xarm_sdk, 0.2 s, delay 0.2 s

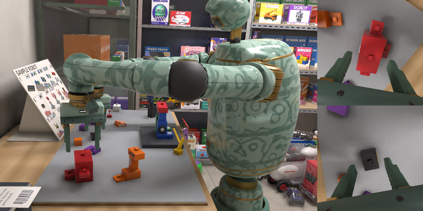R 594 -5 59, 0 0 -100, -94 -33 0, 52. L 584 281 101, 0 0 -100, 97 26 0, 66. Base. Camera 436 1020 416, -7 -97 -25, -100 6 5
right.set_servo_cartesian([594.5, -4.8, 58.9, 179.9, -0.2, -70.4])
right.set_gripper_position(399)
left.set_servo_cartesian([583.6, 280.9, 101.2, -180.0, 0.0, 104.8])
left.set_gripper_position(512)
base.move(0.0, 0.0, 0.0)

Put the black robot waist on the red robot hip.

right.set_servo_cartesian([595.0, -4.6, 53.1, 180.1, -0.2, -70.3])
left.set_servo_cartesian([583.5, 280.6, 101.3, -180.0, 0.0, 104.8])
base.move(-0.1, 0.0, 0.0)
